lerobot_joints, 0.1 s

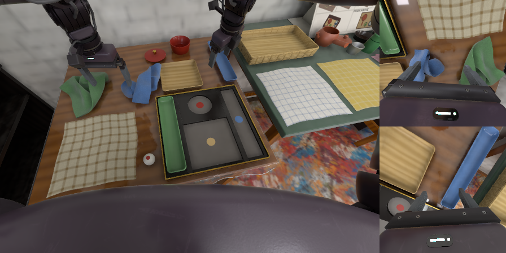R joints 119 14 -127 66 -62 32 -79, 648 -115 792, 18 9 -98, 70 -72 6, 80. L joints 133 41 -131 97 -77 29 138, 506 266 802, 0 0 -100, 0 100 0, 110. Torso joints 475. Base. Head 0 60. Camera 122 1 1169, 50 0 -87, 0 -100 0
{"right_j1.pos": 118.7, "right_j2.pos": 13.8, "right_j3.pos": -127.2, "right_j4.pos": 66.4, "right_j5.pos": -61.8, "right_j6.pos": 32.1, "right_j7.pos": -78.9, "right_grip.pos": 73, "left_j1.pos": 133.1, "left_j2.pos": 41.5, "left_j3.pos": -131.1, "left_j4.pos": 97.1, "left_j5.pos": -76.5, "left_j6.pos": 29.3, "left_j7.pos": 137.7, "left_grip.pos": 100, "t1.pos": 474.6, "forward.pos": 0.0, "left.pos": 0.0, "turn_left.pos": 0.0, "pan.pos": 0.0, "tilt.pos": 59.9}

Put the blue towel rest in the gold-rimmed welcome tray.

{"right_j1.pos": 116.3, "right_j2.pos": 13.5, "right_j3.pos": -126.4, "right_j4.pos": 62.3, "right_j5.pos": -61.7, "right_j6.pos": 29.9, "right_j7.pos": -73.2, "right_grip.pos": 73, "left_j1.pos": 133.1, "left_j2.pos": 41.5, "left_j3.pos": -131.1, "left_j4.pos": 97.1, "left_j5.pos": -76.5, "left_j6.pos": 29.3, "left_j7.pos": 137.7, "left_grip.pos": 100, "t1.pos": 474.6, "forward.pos": 0.0, "left.pos": 0.0, "turn_left.pos": 0.0, "pan.pos": 0.0, "tilt.pos": 59.9}
